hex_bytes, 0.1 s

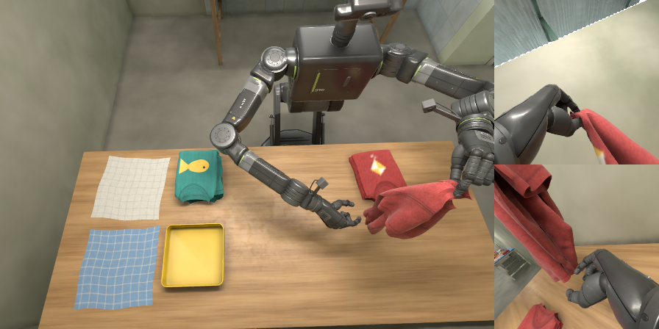R 351 875 230, 87 41 27, 29 0 -96, 20, tips 15 22 124, 15 72 126, 6 43 74, -10 40 66, -21 39 60. L 428 523 182, -34 50 -80, 20 87 46, 0, tips 16 -39 123, 16 -56 125, 7 -45 63, -10 -43 56, -22 -42 51. Base. Camera 1074, -1 91 42, 100 1 0

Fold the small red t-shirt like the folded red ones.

80F807829803824804D4D8007C280C80084281080080381080080080D800800800800800800800800800FFF800800800800800800800800800800800800800800800800800800
